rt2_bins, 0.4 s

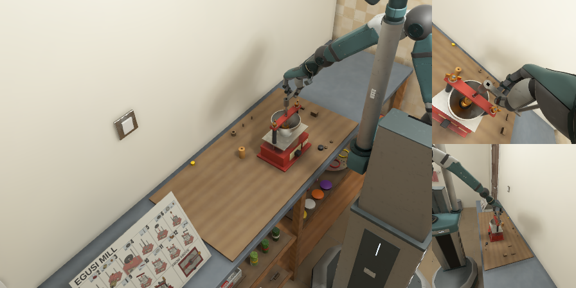R 42 531 311, 0 0 -100, -1 100 0, 10, tips 16 34 124, 24 59 126, 6 59 125. Base. Camera -1073 -190 1378, 48 51 -71, 67 -74 -8

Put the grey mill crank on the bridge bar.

0 128 128 123 129 127 128 255 128 128 128 128 128 128 128 128 128 128 128 128
